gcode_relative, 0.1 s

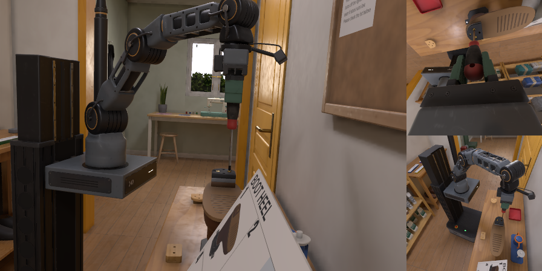R 534 -274 373, 0 0 -100, 15 -99 0, 31. Base. Camera 637 -1035 390, -21 97 -14, 97 22 5

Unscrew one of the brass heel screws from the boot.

G91 G1 X0.8 Y-0.3 Z0.1 A0.0 B-0.1 C11.5 S21.4
